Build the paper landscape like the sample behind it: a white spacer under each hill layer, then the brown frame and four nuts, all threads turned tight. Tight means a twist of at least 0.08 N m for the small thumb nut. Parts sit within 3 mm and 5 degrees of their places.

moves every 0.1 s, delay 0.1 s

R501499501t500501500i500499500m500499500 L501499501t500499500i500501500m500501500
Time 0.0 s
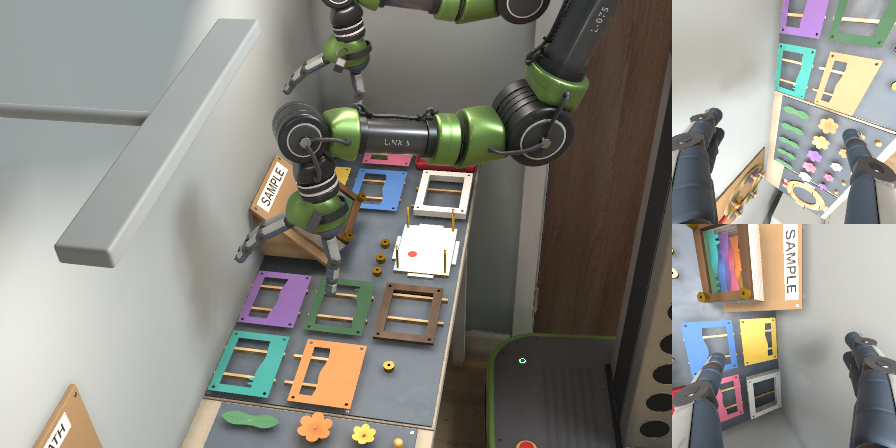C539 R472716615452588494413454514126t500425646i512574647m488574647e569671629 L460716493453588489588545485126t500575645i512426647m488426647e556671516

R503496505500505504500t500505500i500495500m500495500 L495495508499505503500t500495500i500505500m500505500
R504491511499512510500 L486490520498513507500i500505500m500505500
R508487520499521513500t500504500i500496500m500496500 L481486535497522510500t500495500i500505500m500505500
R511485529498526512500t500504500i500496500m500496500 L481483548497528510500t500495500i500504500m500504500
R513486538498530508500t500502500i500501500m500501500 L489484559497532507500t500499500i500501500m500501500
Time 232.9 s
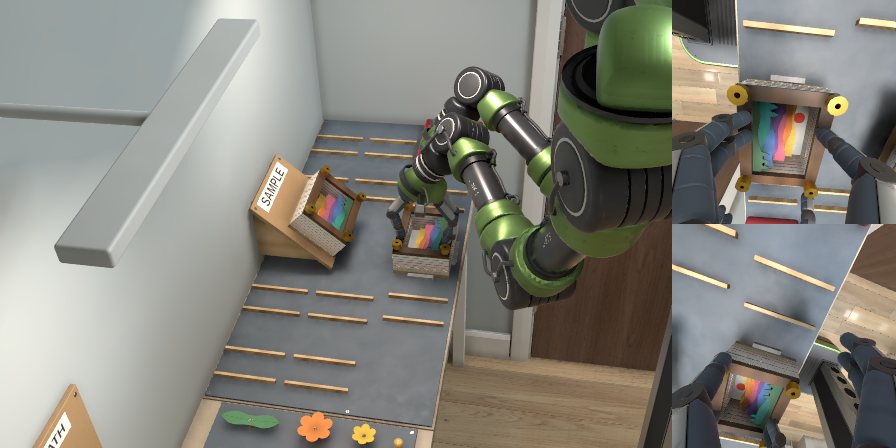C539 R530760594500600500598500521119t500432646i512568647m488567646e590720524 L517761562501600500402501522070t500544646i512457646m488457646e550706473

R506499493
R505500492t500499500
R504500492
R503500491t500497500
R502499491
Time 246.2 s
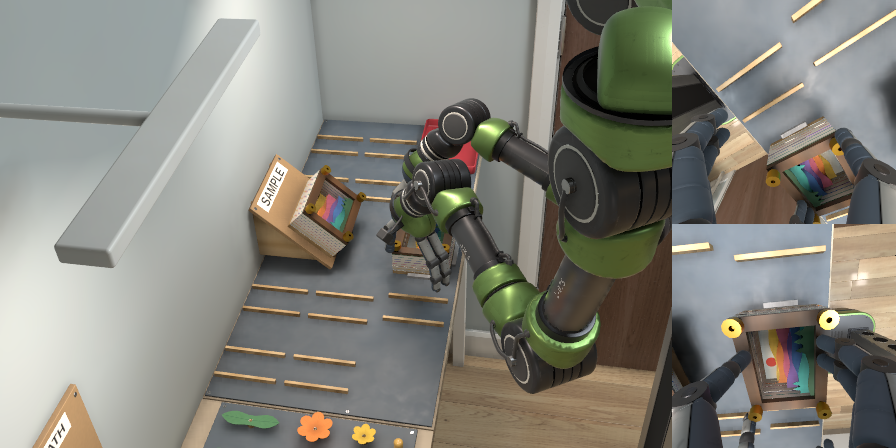C539 R520761575501600500598499478072t500455646i512543646m488544646e603717517 L511760541500600500436500577119t500567646i512432646m488432647e552717447

L503499509
L504499507
L505499507
L506500505t500498500
L506500504t500497501
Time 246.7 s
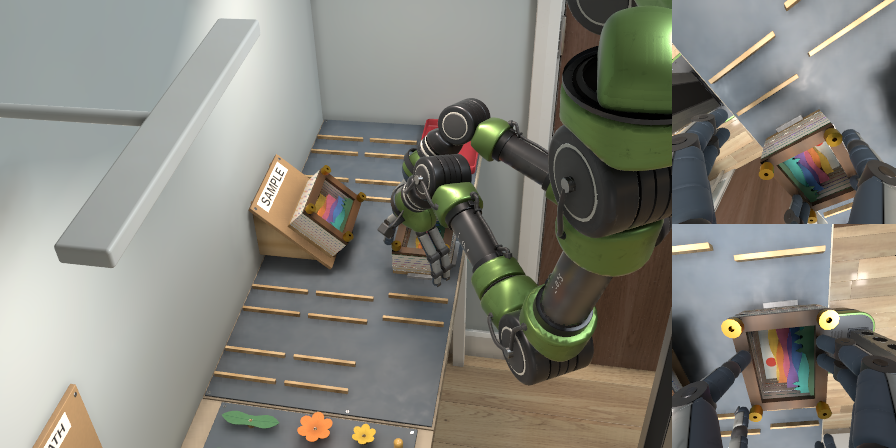C539 R520761575501600500598499478072t500455646i512543646m488544646e603717517 L512760544500600501437499577125t500573644i512432646m488432647e551716449

L506500503t500497501
L506500503t500496502
L507500501t500495502
L508500500t500495502
L508500499t500495502
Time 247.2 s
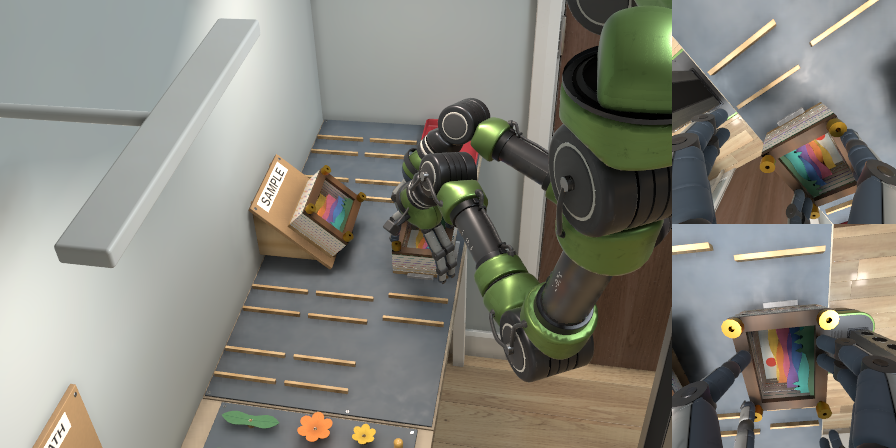C539 R520761575501600500598499478072t500454646i512543646m488544646e603717517 L515760546500600501437499578123t500572645i512432646m488432647e551716450

L507500498t500495502
L507500497t500495502
L506500495t500495501
L505500494t500495501
L504500494
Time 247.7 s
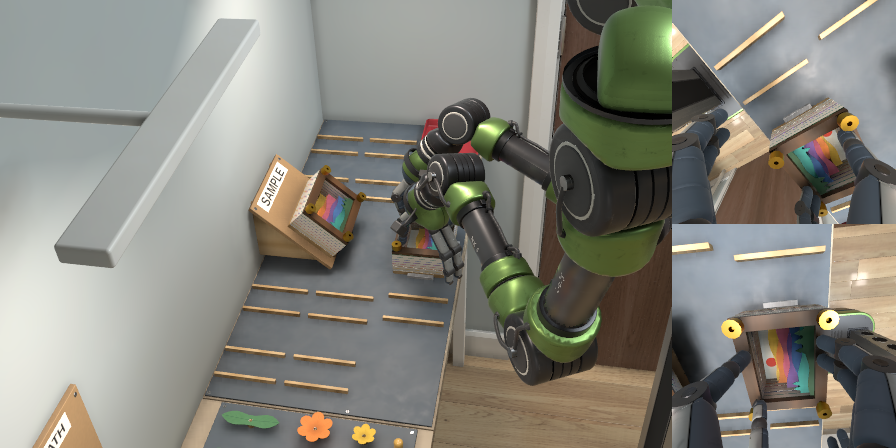C539 R520761575501600500598499478072t500454646i512543646m488544646e603717517 L518760545500600501437499578119t500568646i512432646m488432647e552716449

L504499494
L503499493
L502499493t500501500
L501500493t500503499
L500500493
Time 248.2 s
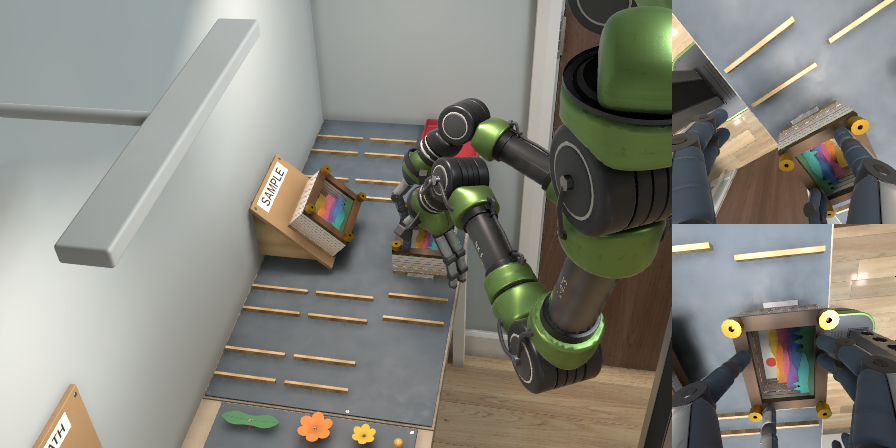C539 R520761575501600500598499478072t500454646i512543646m488544646e603717517 L519760542500600501437499578117t500566646i512432646m488432647e553717446

L498500493t500503499
L496499493
L496499494t500502500
L495500495t500502500
L494500495
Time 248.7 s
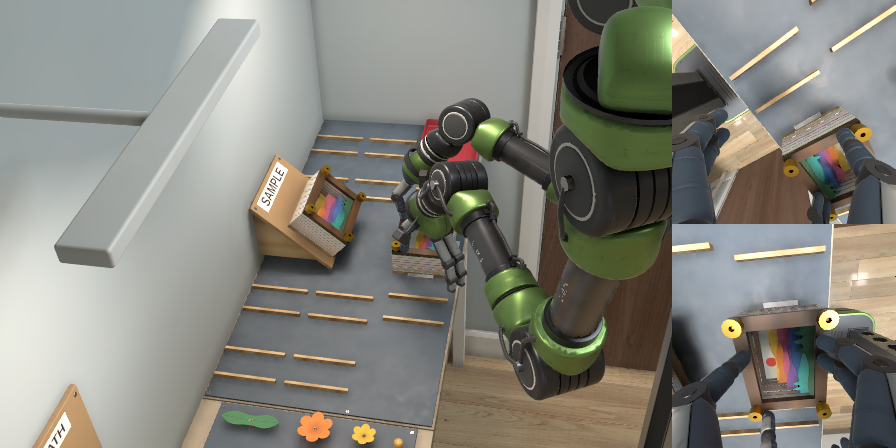C539 R520761575501600500598499478072t500454646i512543646m488544646e603717517 L518760539500600501437499578119t500568646i512432646m488432647e554718444

L494500496t500502499
L494500498t500503499
L494500499
L493500500
L492500501t500505498
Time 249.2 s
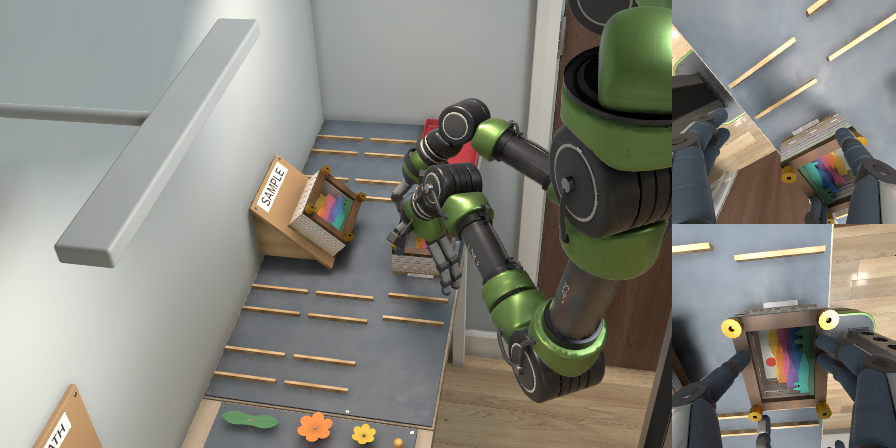C539 R520761575501600500598499478072t500454646i512543646m488544646e603717517 L516760538500600501437499578118t500567646i512432646m488432647e553718443

L492500503
L493500504t500506498
L495499506
L496499506t500505498
L497499507
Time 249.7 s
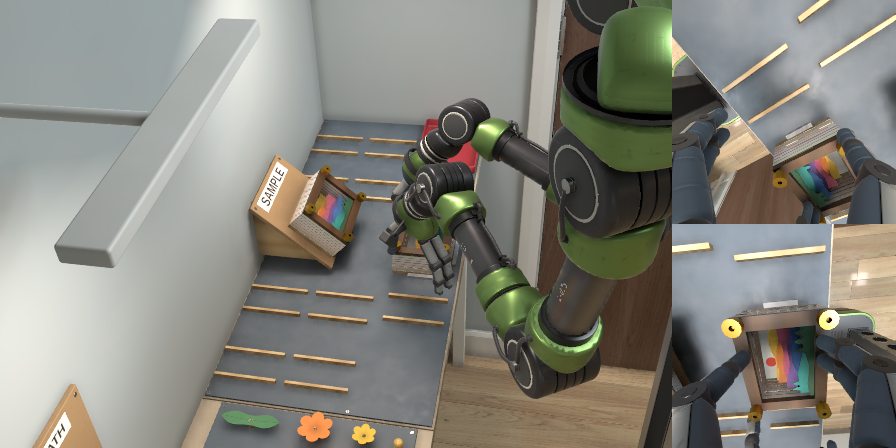C539 R520761575501600500598499478072t500454646i512543646m488544646e603717517 L512760539500600500437500577120t500569646i512432646m488432647e552717445

L498499508
L499499509t500504499
L500499509
L500499508t500502500
L499500507
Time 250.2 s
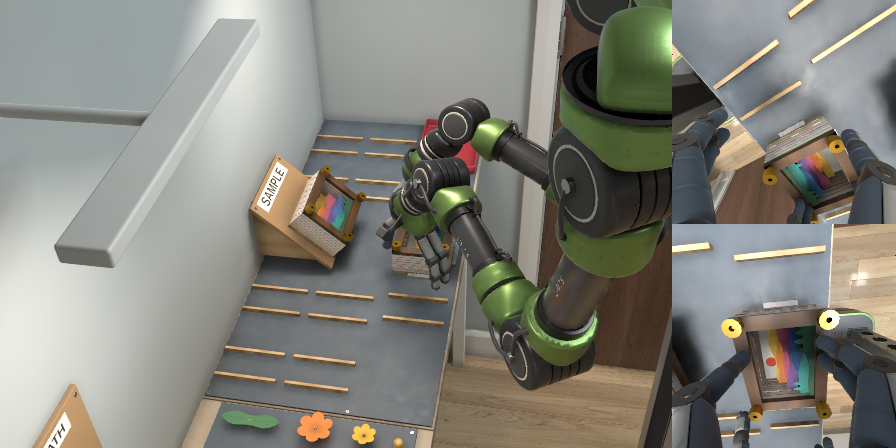C539 R520761575501600500598499478072t500454646i512543646m488544646e603717517 L511760542500600500436500577124t500573644i512432646m488432647e551717448

L498500506t500498501
L498500504t500497501
Lt500496501
hold
hold
hold
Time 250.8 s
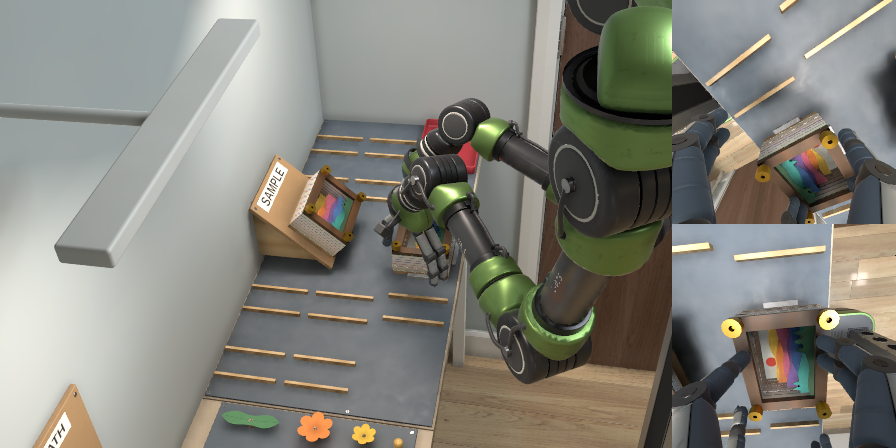C539 R520761575501600500598499478072t500454646i512543646m488544646e603717517 L511760544500600501437499578121t500570645i512432646m488432647e550716450

L500495500
L500491501
L499486501
L501485500
L507488497
L516494494
